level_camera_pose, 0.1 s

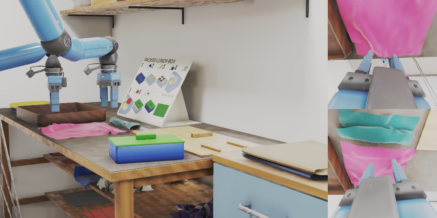R -213 246 2048, 0 100 0, 67 0 -74, 53. L -413 252 1994, 0 100 0, 27 0 -96, 54. Base. Camera 344, 0 13 99, 100 1 0
R447561762500600500567500426053 L397563748500600500527500404054 B500500500

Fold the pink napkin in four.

R446561765500600500555500417051 L394563744500600500539500408054
